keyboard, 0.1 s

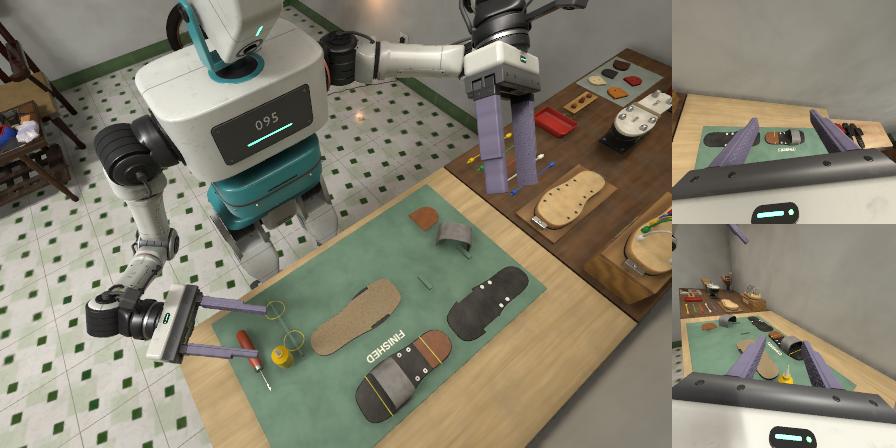R -174 588 144, 98 19 -7, -8 1 -100, 66. L 228 351 285, 12 62 -78, -73 -48 -49, 95. Base. Camera 781, -4 85 53, 100 5 0

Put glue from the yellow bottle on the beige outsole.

R> d3 f16 s5 e2 j1 L> d10 f5 s8 i3 q4 j3
